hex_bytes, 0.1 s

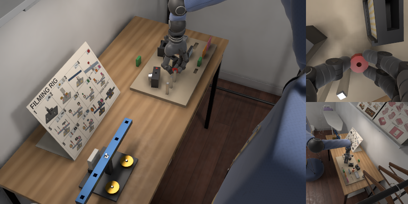R 108 1095 1234, 0 100 0, 86 0 51, 17, tips 0 -20 175, 15 18 177, -15 21 178. Base. Camera 1156, 0 73 68, 100 0 0

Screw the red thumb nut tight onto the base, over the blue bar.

7CE7AE6F68068007BDFB6800800800800800800800800800800800800
